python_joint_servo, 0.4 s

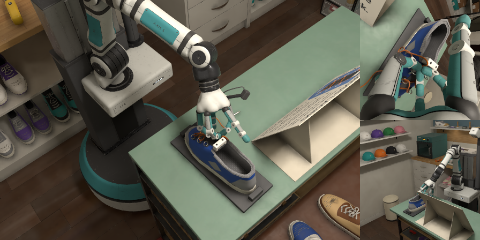R joints -13 1 108 -36 44 135, 633 27 121, 56 -29 -77, -26 -95 17, 3, tips 0 -8 134, 100 -33 140, 6 7 134, -7 9 134, -101 -33 139. Torso joints 454. Base. Camera 1087 -420 1114, -48 33 -81, 66 75 -8
arm.servo_j([-0.225, 0.023, 1.884, -0.621, 0.776, 2.354])
arm.gripper.move(0.003)
arm.move_thumb(0.000, -0.008, 0.134)
arm.move_index(0.100, -0.033, 0.140)
arm.move_middle(0.006, 0.007, 0.134)
arm.move_ring(-0.007, 0.009, 0.134)
arm.move_little(-0.101, -0.033, 0.139)
torso.move(0.454)
base.move(0.000, 0.000, 0.000)

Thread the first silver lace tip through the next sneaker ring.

arm.servo_j([-0.217, 0.068, 1.813, -0.548, 0.865, 2.245])
arm.gripper.move(0.000)
arm.move_thumb(0.000, -0.004, 0.131)
arm.move_index(0.105, -0.034, 0.137)
arm.move_middle(0.003, 0.005, 0.131)
arm.move_ring(-0.004, 0.004, 0.130)
arm.move_little(-0.104, -0.033, 0.136)
